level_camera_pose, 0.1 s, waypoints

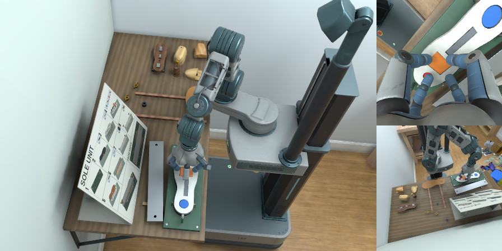R 80 1298 736, 0 100 0, -100 0 6, 45, tips 0 -32 158, 32 0 158, 0 32 158, -31 0 158. Base. Camera 1357, 5 81 58, 100 -7 0
R520825434500600500400500506045t500500500i500500500m500500500r500500500 B500500500

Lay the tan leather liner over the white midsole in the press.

R516822434500600500400500508046i501500500m500501500r499500500 B500500501
